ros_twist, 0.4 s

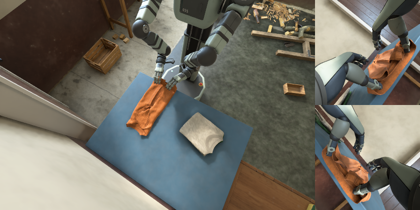R 429 -40 870, 64 22 -74, 69 26 68, 71, tips 12 -1 105, 18 81 106, 3 83 105, -11 81 102. L 429 49 872, 63 -24 -74, -69 26 -67, 70, tips 12 1 105, 18 -80 106, 3 -82 105, -11 -81 102. Base. Camera 872 258 1748, -30 -23 -93, -51 86 -5

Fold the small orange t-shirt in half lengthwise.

right_twist: {linear: {x: -0.006, y: -0.002, z: -0.009}, angular: {x: -0.01, y: 0.06, z: 0.00}}
right_gripper: {position: 0.062}
right_thumb: {thumb_x: 0.000, thumb_y: 0.008, thumb_z: -0.001}
right_index: {index_x: 0.000, index_y: -0.012, index_z: -0.001}
right_middle: {middle_x: 0.000, middle_y: -0.016, middle_z: 0.000}
right_ring: {ring_x: 0.000, ring_y: -0.010, ring_z: 0.000}
left_twist: {linear: {x: -0.005, y: 0.003, z: -0.010}, angular: {x: 0.01, y: 0.05, z: 0.00}}
left_gripper: {position: 0.064}
left_thumb: {thumb_x: 0.000, thumb_y: -0.004, thumb_z: -0.001}
left_index: {index_x: 0.000, index_y: 0.008, index_z: 0.000}
left_middle: {middle_x: 0.000, middle_y: 0.013, middle_z: 0.000}
left_ring: {ring_x: 0.000, ring_y: 0.009, ring_z: 0.000}
cmd_vel: {linear: {x: 0.000, y: 0.000}, angular: {z: 0.000}}
